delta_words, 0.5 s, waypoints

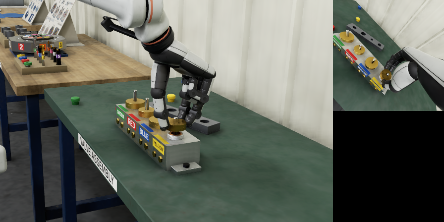R 32 322 942, -1 100 0, 74 0 68, 39, tips 22 34 177, 34 94 178, 9 95 178, -15 61 79, -31 60 72. Base. Camera 1275, 1 31 95, 100 -3 0

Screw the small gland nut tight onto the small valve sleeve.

R right 1 down 12 close 15t501516497i499494499m499490496r500500500l501500500 B500500500
